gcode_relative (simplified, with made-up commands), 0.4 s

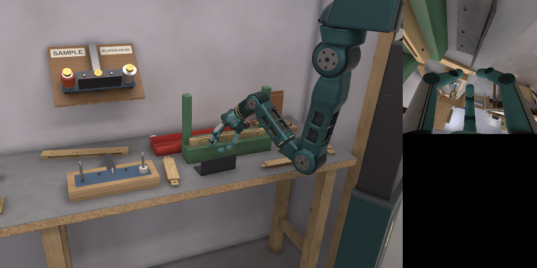R 463 31 127, 34 44 -83, -75 65 4, 31, tips 0 -24 152, 21 12 153, -21 12 153. Base. Camera -251 1032 745, 56 -71 -42, -78 -63 2

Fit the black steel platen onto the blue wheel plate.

G91 G1 X-9.5 Y-20.0 Z-17.3 A-0.4 B-2.2 C11.5 S31.3
